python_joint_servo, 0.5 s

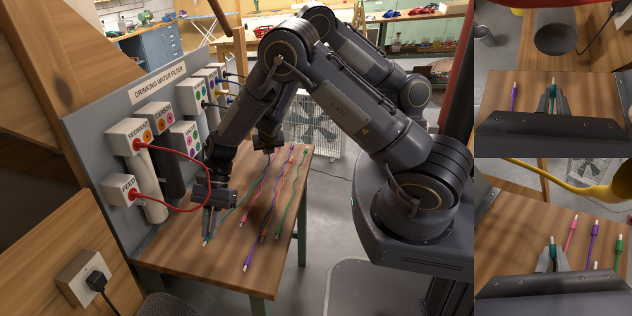R joints -32 58 -26 104 -60 40 135, 491 -222 36, 21 -56 -80, -92 -39 3, 13. L joints -21 54 -20 92 -50 55 130, 519 261 73, 4 58 -81, 100 -8 0, 12. Torso joints 464. Base. Camera 211 716 613, 35 -78 -52, -94 -33 -12
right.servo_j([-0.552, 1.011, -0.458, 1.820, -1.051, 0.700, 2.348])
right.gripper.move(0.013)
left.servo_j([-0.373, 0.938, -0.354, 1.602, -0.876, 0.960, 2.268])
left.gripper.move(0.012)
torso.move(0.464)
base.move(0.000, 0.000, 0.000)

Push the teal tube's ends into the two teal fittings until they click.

right.servo_j([-0.667, 0.625, -0.389, 2.117, -1.021, 0.799, 2.163])
right.gripper.move(0.000)
left.servo_j([-0.404, 0.833, -0.347, 1.697, -1.010, 0.838, 2.125])
left.gripper.move(0.000)
